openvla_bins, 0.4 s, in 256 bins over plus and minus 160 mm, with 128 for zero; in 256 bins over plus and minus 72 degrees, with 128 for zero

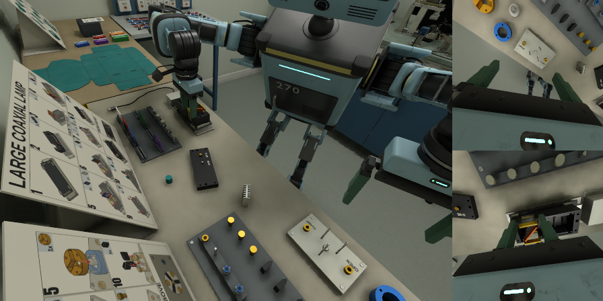R -124 -136 737, -6 71 70, -58 -60 55, 46. L 257 100 347, -5 71 70, -85 -40 34, 110. Base. Camera 1349, 6 -71 -70

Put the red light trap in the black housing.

124 114 113 128 128 128 106 128 128 128 128 128 128 255 128 128 128
